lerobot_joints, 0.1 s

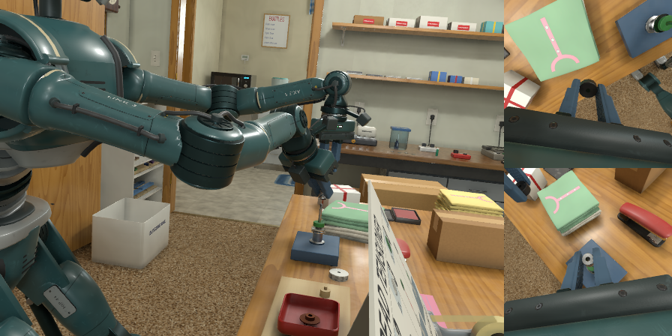R joints 76 9 -80 81 -125 56 29, 573 120 147, 48 50 -72, 72 -70 0, 16. L joints 78 29 -54 55 -117 107 143, 606 291 169, 0 0 -100, -83 -56 0, 26. Torso joints 332. Base. Camera 409 -873 380, 1 98 -19, 100 1 9
{"right_j1.pos": 75.8, "right_j2.pos": 9.0, "right_j3.pos": -79.8, "right_j4.pos": 80.6, "right_j5.pos": -124.8, "right_j6.pos": 55.5, "right_j7.pos": 29.2, "right_grip.pos": 14, "left_j1.pos": 77.7, "left_j2.pos": 28.9, "left_j3.pos": -54.4, "left_j4.pos": 54.7, "left_j5.pos": -117.1, "left_j6.pos": 106.8, "left_j7.pos": 142.6, "left_grip.pos": 23, "t1.pos": 332.1, "forward.pos": 0.0, "left.pos": 0.0, "turn_left.pos": 0.0}

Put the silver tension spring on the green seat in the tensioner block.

{"right_j1.pos": 75.1, "right_j2.pos": 8.2, "right_j3.pos": -80.2, "right_j4.pos": 79.7, "right_j5.pos": -125.7, "right_j6.pos": 54.8, "right_j7.pos": 29.5, "right_grip.pos": 0, "left_j1.pos": 77.7, "left_j2.pos": 28.9, "left_j3.pos": -54.4, "left_j4.pos": 54.7, "left_j5.pos": -117.0, "left_j6.pos": 106.8, "left_j7.pos": 142.6, "left_grip.pos": 11, "t1.pos": 332.2, "forward.pos": 0.1, "left.pos": -0.1, "turn_left.pos": 0.0}
